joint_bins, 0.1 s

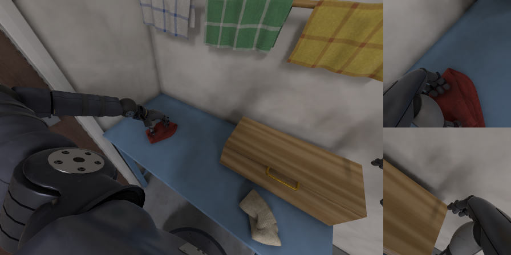R joints 69 64 -55 125 -119 87 -126, 499 -260 233, 0 0 -100, 100 0 0, 96, tips 15 -12 123, 21 106 124, 4 106 125, -13 107 122, -28 104 102. L joints 44 95 -76 110 69 -22 18, 425 460 30, 0 0 -100, -99 17 0, 62, tips 15 -8 124, 21 -85 125, 4 -85 125, -12 -86 122, -27 -88 109. Torso joints 636. Base. Head 35 48. Camera 115 45 586, 55 38 -74, 57 -82 0

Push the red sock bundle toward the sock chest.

128 128 128 128 128 128 128 255 128 128 128 128 128 128 128 128 128 128 128 128 128 128 128 128 127 128 127 127 128 129 165 128 127 129 128 128 128 128 128 128 128 128 128 128 128 128 128 128 128 128 128 128
